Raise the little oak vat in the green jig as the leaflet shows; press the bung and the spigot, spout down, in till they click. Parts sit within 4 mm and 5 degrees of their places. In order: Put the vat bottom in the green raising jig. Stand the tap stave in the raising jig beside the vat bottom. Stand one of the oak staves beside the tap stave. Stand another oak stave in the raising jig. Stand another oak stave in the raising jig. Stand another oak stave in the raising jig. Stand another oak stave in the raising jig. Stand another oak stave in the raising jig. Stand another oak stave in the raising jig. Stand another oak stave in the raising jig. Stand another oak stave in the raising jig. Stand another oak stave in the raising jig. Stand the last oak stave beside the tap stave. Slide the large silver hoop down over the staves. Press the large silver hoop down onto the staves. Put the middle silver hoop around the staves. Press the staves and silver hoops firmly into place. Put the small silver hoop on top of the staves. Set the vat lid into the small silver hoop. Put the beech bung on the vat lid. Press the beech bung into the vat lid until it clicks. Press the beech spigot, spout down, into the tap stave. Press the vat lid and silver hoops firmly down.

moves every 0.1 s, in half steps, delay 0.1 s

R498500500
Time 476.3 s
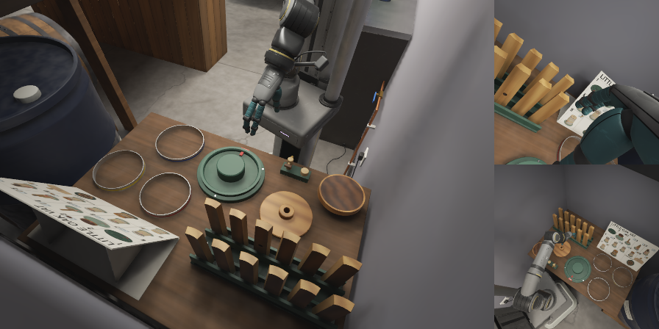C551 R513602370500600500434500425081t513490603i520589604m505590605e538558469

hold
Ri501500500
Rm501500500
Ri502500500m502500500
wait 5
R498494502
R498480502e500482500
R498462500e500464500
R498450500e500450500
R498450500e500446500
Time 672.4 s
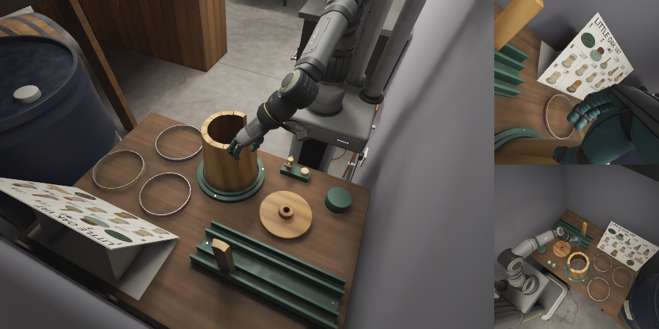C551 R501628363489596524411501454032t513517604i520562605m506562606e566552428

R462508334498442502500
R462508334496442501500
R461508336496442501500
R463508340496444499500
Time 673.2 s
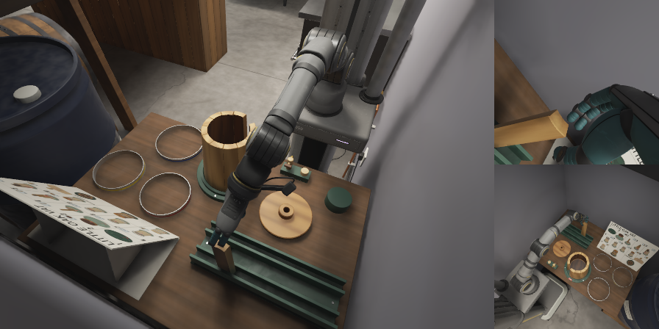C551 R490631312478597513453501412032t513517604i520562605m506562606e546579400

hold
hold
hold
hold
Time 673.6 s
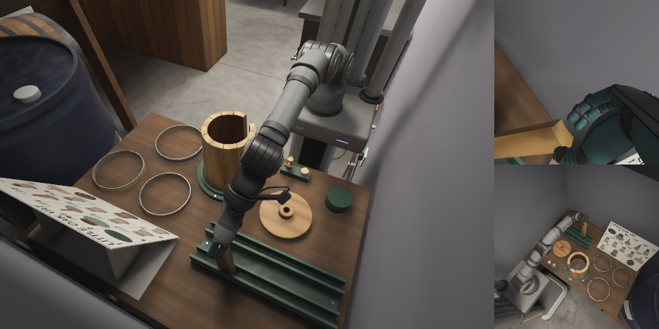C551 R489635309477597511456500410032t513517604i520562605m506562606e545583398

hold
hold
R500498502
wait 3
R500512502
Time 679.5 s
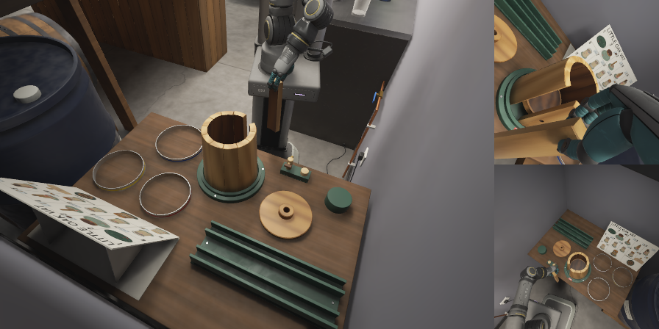C551 R525619430482597519434503425013t513526604i521551605m506551605e532548515

B494491506
hold
hold
hold
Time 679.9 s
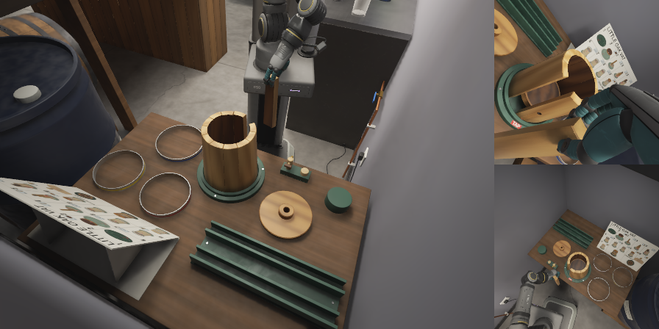C551 R524619433482597519435503424013t513526604i521551605m506551605e530548517

hold
hold
hold
R491510480500508500500
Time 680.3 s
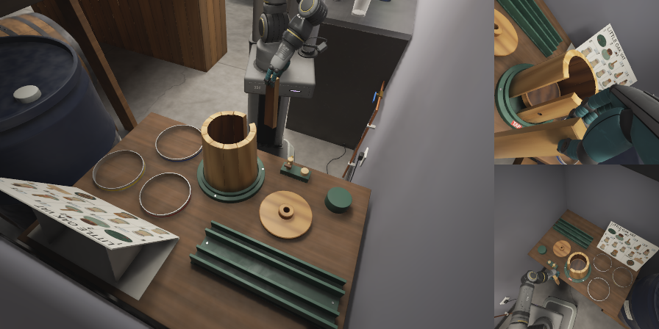C551 R524619432482596519435503424013t513526604i521551605m506551605e530548517

R484522459500516500500
R476536437500526500500
R472544425500530502500
R468546424500532502500
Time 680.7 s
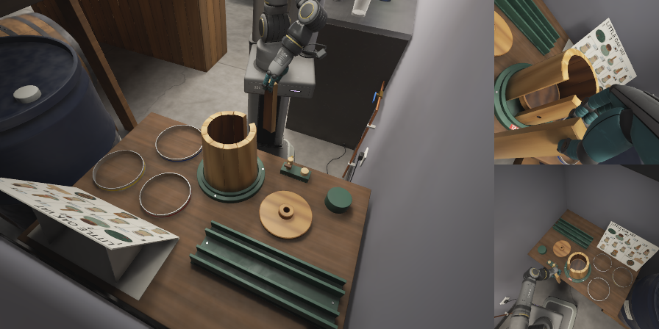C551 R522623426484596521428503431013t513526604i521551605m506551605e532548505

R463544427500530502500
R459538437
R458532449498510500500
R456526461498504500500
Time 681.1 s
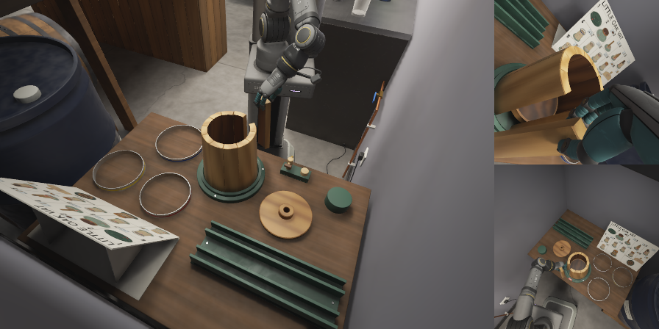C551 R517630415486596524418503442013t513526604i521551605m506551605e534551493

R458520469
R471514479
hold
hold
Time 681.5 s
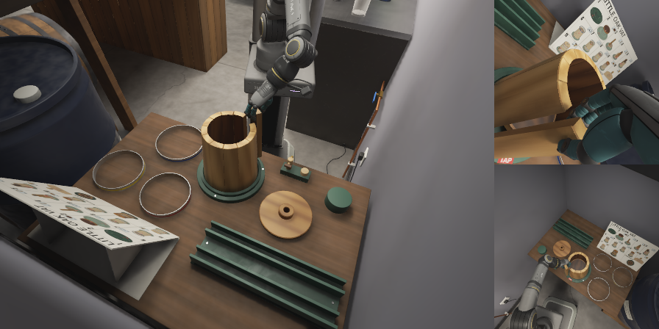C551 R511634409487596524417502444013t513526604i521551605m506551605e534554487

R498498500
hold
hold
R494498497
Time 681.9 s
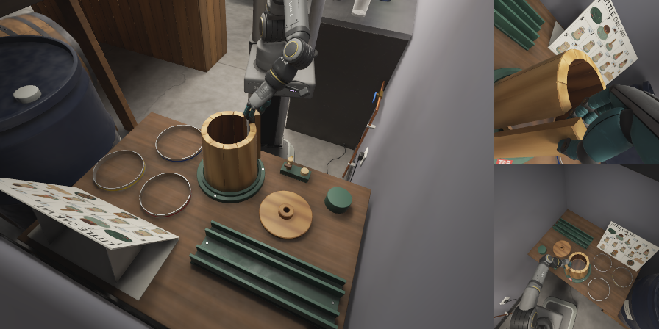C551 R510634409487596523417502444013t513526604i521551605m506551605e534554486

R489500494
R483500489
R482500489
R482500489
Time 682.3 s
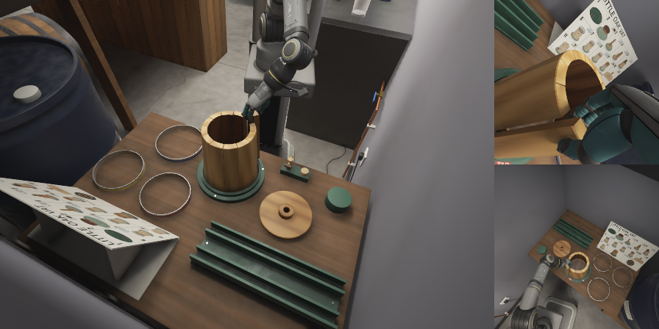C551 R509634408487596523417502444013t513526604i521551605m506551605e534554486

R483502491
R489510492
R493518495
R496522497
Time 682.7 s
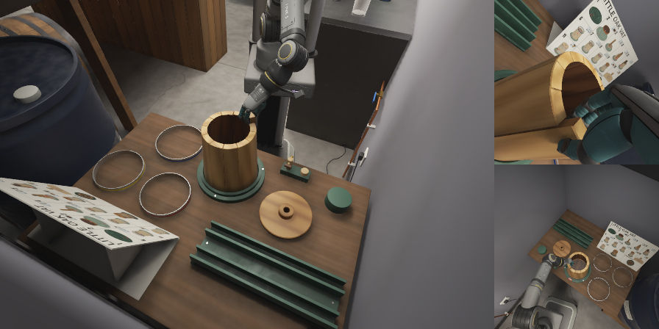C551 R506635407487596523417502444013t513526604i521551605m506551605e533555484

R498522500
R498520500
R498516500
R498510500
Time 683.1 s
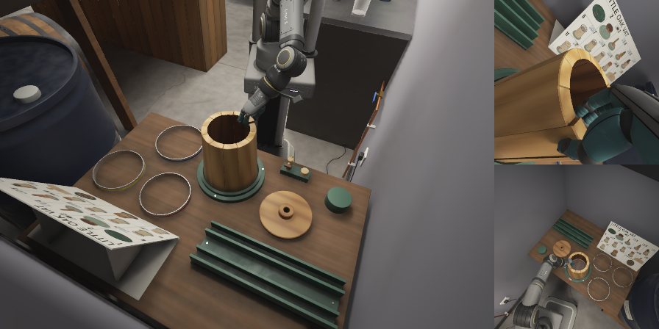C551 R506639406487596523417502444013t513526604i521551605m506551605e533556482

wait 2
Rt503520493i498490497m499491496
Rt501507498i499497499m500497499
Rt500499500i500501500m500501500
Rt500499500i500501500m500501500
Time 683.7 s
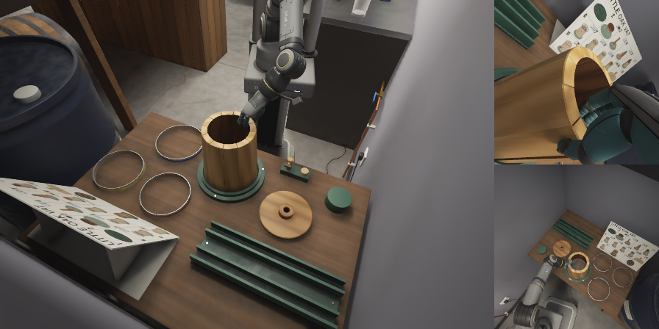C551 R506640406487596523417502444014t513525604i520552605m506551606e533556482

Rt500498500i500502500m500502500
Rt500498500i500502500m500502500
Rt500495500i500506500m500506500
Rt500493500i500508500m500508500
Rt500495500
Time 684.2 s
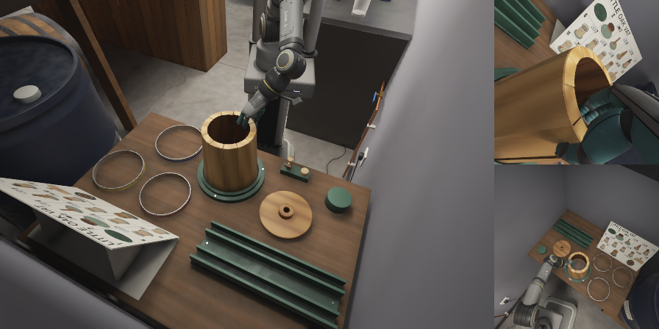C551 R506640406487596523417502444023t513521604i520556606m506556606e533556482

Rm499504500
hold
hold
R500496500
R500476500
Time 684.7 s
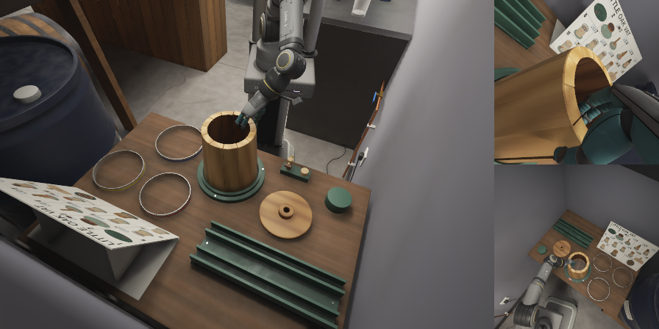C551 R506640406487596523417502444033t512517604i520562606m505562606e533556482

R500450500
R498422500
R498408500
R498410500
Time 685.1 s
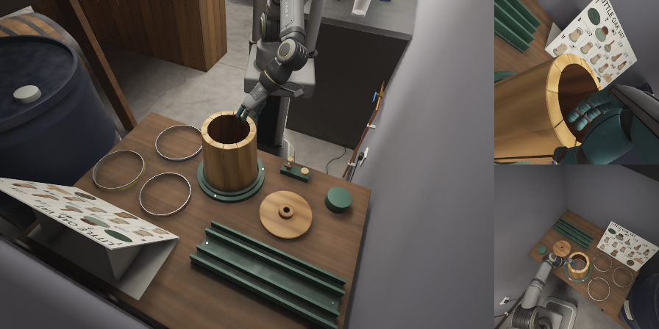C551 R506631406487596523417502444033t512517604i520562606m505562606e533555484

R498422500
R498448500
hold
hold
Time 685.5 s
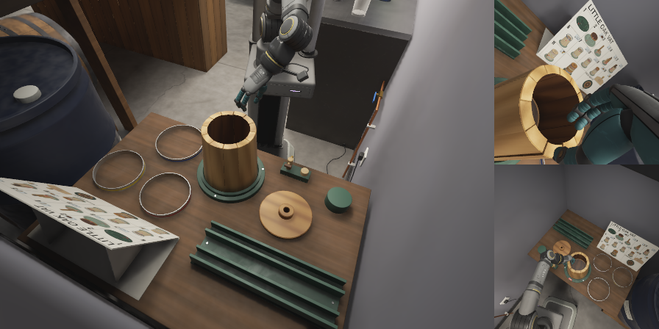C551 R506619406487596523417502444033t512517604i520562606m505562606e533553488

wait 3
R490498500500500502500
R466496499497500504500
R429494499494498509500
R388490502494494515500
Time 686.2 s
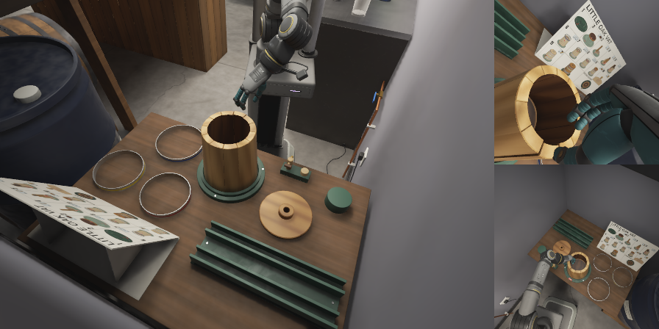C551 R504619406486596523417501444033t512517604i520562606m505562606e532553489

R348486512493490521500
R313480529494486527500e466492525
R287478551495482532500e460490532
R270476581500478536500e459490540
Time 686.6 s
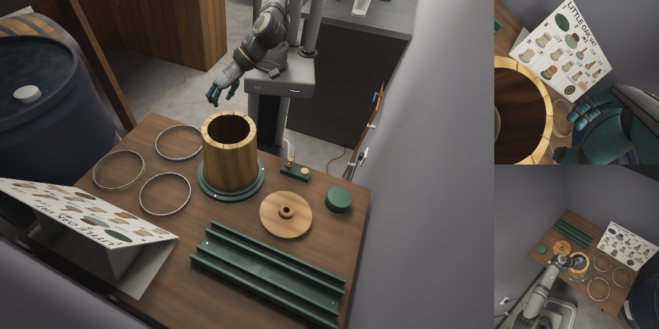C551 R482617408475595518420490440033t512517604i520562606m505562606e529552491

R267480613506474537500e464488547
R296492625507466533500e470490550
R370514591496458515500
R447536540480450497500
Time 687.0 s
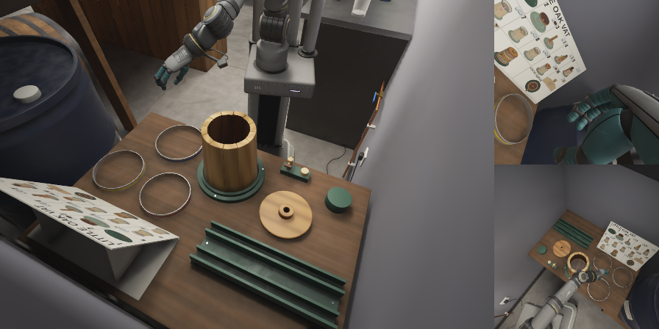C551 R443613423454588515433477430033t512517604i520562606m505562606e522550498

R484548514472446483500
R482550521473446481500e468504511
R475550545474448484500e456508511
R480546564476450484500e451510514
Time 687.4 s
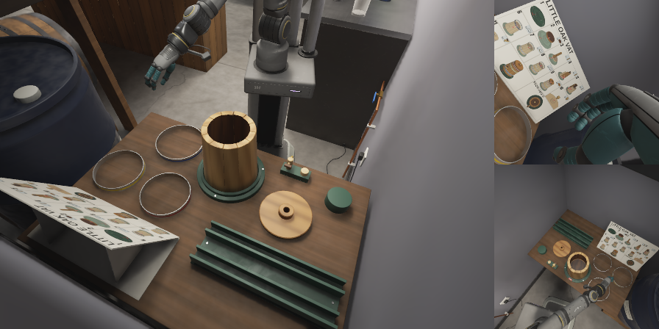C551 R436620428456590491455469416033t512517604i520562606m505562606e519550501

R492538574474452484500e451510516
R505528580473456481500e452510521
R517520582471460481500e456510523
R526512581470464483500e459510526
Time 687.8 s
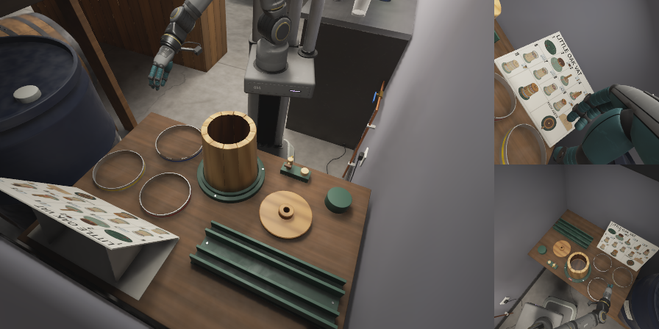C551 R434627439470590468476460411033t512517604i520562606m505562606e511552504

R528502575470468483500e465510527
R530496566472474485500e470510526
R526494555476480488500e476508523
R522494542481486491500e483506520
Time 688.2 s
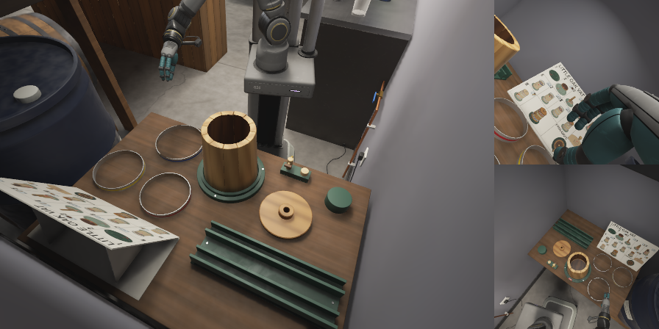C551 R440627453488584447489446417033t512517604i520562606m505562606e505553509

R516494529487490494500
hold
hold
hold
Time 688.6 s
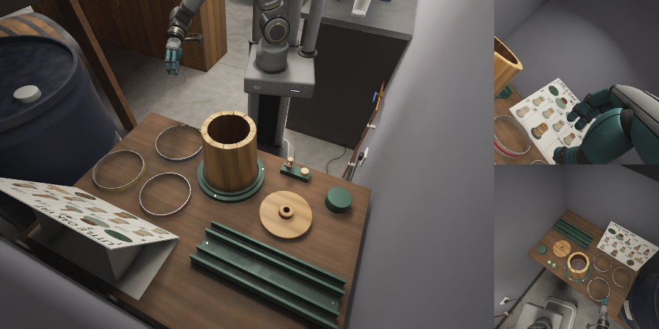C551 R442626457493580440492440420033t512517604i520562606m505562606e504554511

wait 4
R501500496
hold
hold
hold
R496528499500496500500t500501500i500498500m500498500
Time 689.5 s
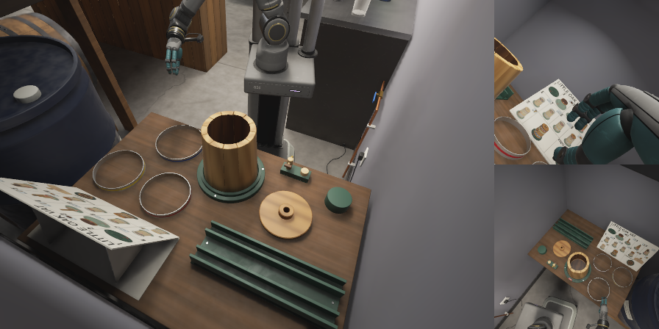C551 R443626457494580440492440421033t512517604i520562606m505562606e504554511

R492558499500492500500t500505500i500494500m500494500
R488596500500488500500
R486622500500484500500t500504500
R484642499500482500500t500503499i499497499m500498499
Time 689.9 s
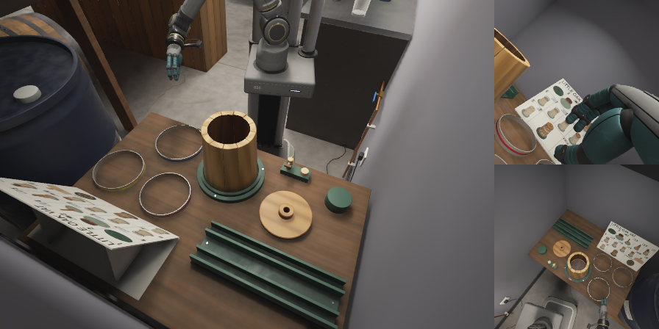C551 R442634457496580440495440420025t513520604i520557606m505557606e497557510

R484650499500482500500t501510498i499494499m500495498
R486640500500484500500t500501500i500499500m500499500
R490624500502486500500t500505499i500498499m500497499
R494604499t500496501i500503500m500502501
